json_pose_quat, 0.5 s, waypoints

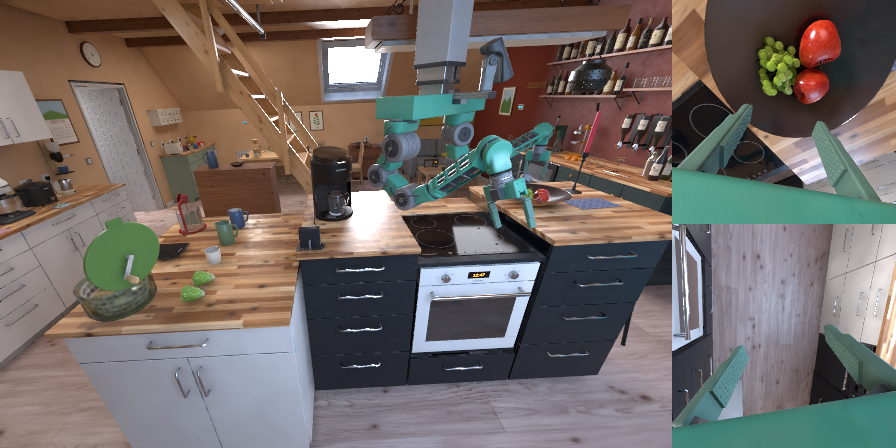R 461 -250 357, 42 0 -91, 86 -30 40, 104. L 264 727 279, 5 -6 -100, 100 4 5, 81. Base. Camera 689 -1192 753, -69 59 -42, 66 75 -4
{"right": {"position": [0.461, -0.250, 0.357], "rotation": [0.127, 0.788, 0.577, 0.174], "gripper": 0.104}, "left": {"position": [0.264, 0.727, 0.279], "rotation": [0.039, 0.692, 0.721, -0.002], "gripper": 0.081}, "base": [0.000, 0.000, 0.000]}

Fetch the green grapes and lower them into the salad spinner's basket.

{"right": {"rotation": [0.128, 0.788, 0.577, 0.173]}, "left": {"position": [0.243, 0.807, 0.227], "rotation": [0.084, 0.522, 0.848, -0.046]}}
